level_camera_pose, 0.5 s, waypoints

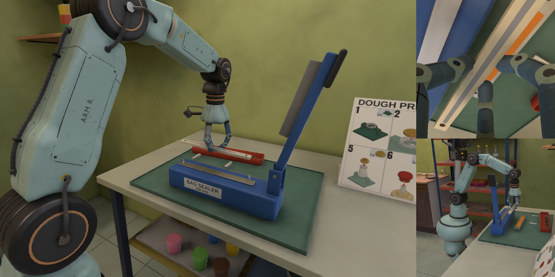R 25 276 717, 1 100 1, 51 -1 86, 27, tips 0 -22 146, 18 11 146, -18 10 146. Base. Camera 423, 0 33 95, 100 -1 0
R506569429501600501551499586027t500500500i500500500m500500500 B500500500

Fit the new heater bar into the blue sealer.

R506572411500600500551500586012t500504498i496497498m503496498
